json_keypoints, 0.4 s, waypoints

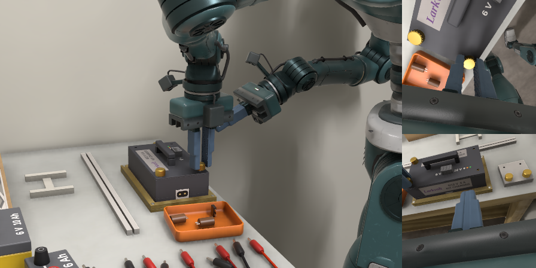R 363 26 99, 63 62 -46, 70 -71 1, 0. L 335 195 78, 0 -1 -100, -52 -86 1, 16. Base. Camera -40 1138 451, 35 -89 -30, -93 -38 3
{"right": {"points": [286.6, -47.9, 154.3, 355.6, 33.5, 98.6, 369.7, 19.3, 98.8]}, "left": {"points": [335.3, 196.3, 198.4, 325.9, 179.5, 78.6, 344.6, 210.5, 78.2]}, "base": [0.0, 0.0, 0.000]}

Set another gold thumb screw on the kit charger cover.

{"right": {"points": [286.3, -47.6, 154.4, 355.3, 33.9, 98.6, 369.4, 19.6, 98.9]}, "left": {"points": [335.2, 196.2, 199.3, 314.3, 180.2, 79.5, 355.8, 210.2, 79.2]}}
